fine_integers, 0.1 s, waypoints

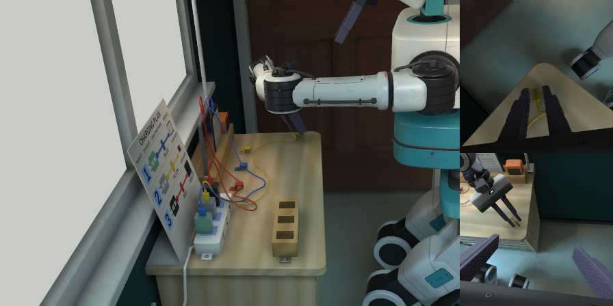R 326 -250 277, 46 23 -85, 19 -97 -16, 128. L 434 -100 32, -23 -42 -87, -88 48 0, 23. Camera 34 1361 709, 36 -82 -44, -93 -35 -10
32650,-24996,27718,-28333,-2056,-7345,12800,43377,-10019,3216,13669,-23087,3516,2326

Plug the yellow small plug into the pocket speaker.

32660,-24998,27751,-28312,-2103,-7339,12800,43402,-10007,2535,13693,-22961,3605,2326
